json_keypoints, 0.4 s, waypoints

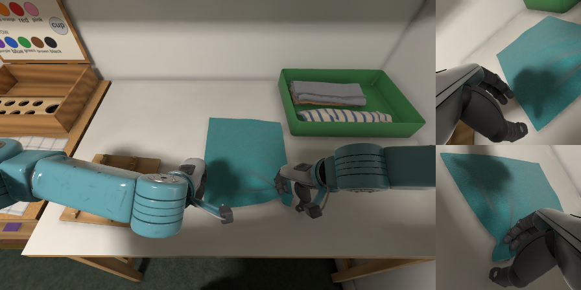R 387 -181 28, -20 -10 -98, 87 44 -22, 43, tips 15 17 124, 21 76 125, 5 75 124. L 389 40 66, 4 -11 -99, -100 1 -4, 45, tips 15 -17 124, 21 -77 125, 4 -77 125. Base. Head 0 52. Camera 166 0 520, 62 0 -78, 0 -100 0
{"right": {"points": [410.1, -169.5, 145.0, 359.1, -194.9, 34.7, 414.4, -167.2, 21.0], "thumb": [15.1, 17.3, 124.1], "index": [21.3, 76.4, 125.3], "middle": [4.7, 75.0, 124.4]}, "left": {"points": [385.1, 52.8, 184.8, 356.8, 40.5, 64.3, 421.8, 39.8, 66.7], "thumb": [15.2, -17.0, 124.4], "index": [21.3, -77.2, 125.4], "middle": [4.2, -76.8, 125.4]}, "base": [0.0, 0.0, 0.000], "head": [0.000, 0.901]}

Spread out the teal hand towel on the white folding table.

{"right": {"points": [403.8, -172.7, 138.2, 351.1, -199.8, 29.2, 405.2, -171.4, 14.2], "thumb": [15.1, 17.1, 124.1], "index": [21.6, 76.0, 125.2], "middle": [4.0, 75.5, 125.3]}, "left": {"points": [385.2, 52.7, 184.7, 356.8, 40.4, 64.2, 422.0, 39.7, 66.6], "thumb": [15.2, -16.7, 124.4], "index": [21.2, -77.3, 125.4], "middle": [4.2, -76.3, 125.3]}}
